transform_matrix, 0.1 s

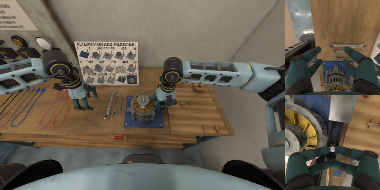R 381 -103 132, -4 -1 -100, 15 -99 0, 8, tips 19 -12 108, 19 13 109, -19 6 107, -19 -6 108. L 379 259 164, 1 0 -100, 100 0 1, 55, tips 19 35 132, 19 -36 131, -19 -35 131, -19 35 131. Base. Head 0 54. Camera 126 0 578, 58 0 -81, 0 -100 0
right matrix: 0.988 0.152 -0.035 0.381 0.151 -0.988 -0.007 -0.103 -0.036 0.001 -0.999 0.132; gripper: 0.008; thumb: 0.019 -0.012 0.108; index: 0.019 0.013 0.109; middle: -0.019 0.006 0.107; ring: -0.019 -0.006 0.108
left matrix: 0.004 1.000 0.005 0.379 1.000 -0.004 0.000 0.259 0.000 0.005 -1.000 0.164; gripper: 0.055; thumb: 0.019 0.035 0.132; index: 0.019 -0.036 0.131; middle: -0.019 -0.035 0.131; ring: -0.019 0.035 0.131
base: 0.000 0.000 0.000
head: 0.001 0.950

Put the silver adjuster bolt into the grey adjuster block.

right matrix: 0.937 -0.347 -0.035 0.381 -0.347 -0.938 0.010 -0.093 -0.037 0.003 -0.999 0.131; gripper: 0.000; thumb: 0.019 -0.008 0.106; index: 0.019 0.007 0.106; middle: -0.019 0.002 0.104; ring: -0.019 -0.002 0.105
left thumb: 0.019 0.036 0.131; index: 0.019 -0.035 0.131; ring: -0.019 0.034 0.131
head: 0.000 0.950
